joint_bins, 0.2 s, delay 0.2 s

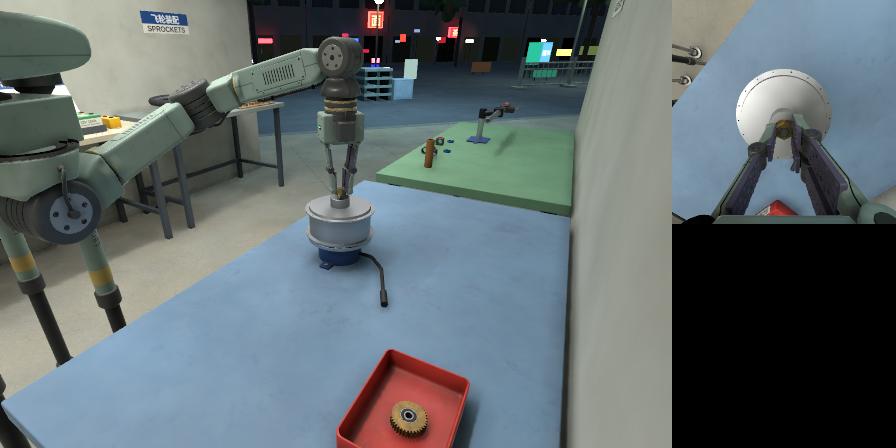R joints -80 110 76 87 70 104 -132, 662 287 975, 0 0 -100, 86 51 0, 18. Torso joints 570. Base. Camera 851 -433 1234, -24 87 -43, 96 26 0

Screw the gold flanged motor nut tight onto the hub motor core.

128 128 128 128 128 128 212 0 128 128 128 128
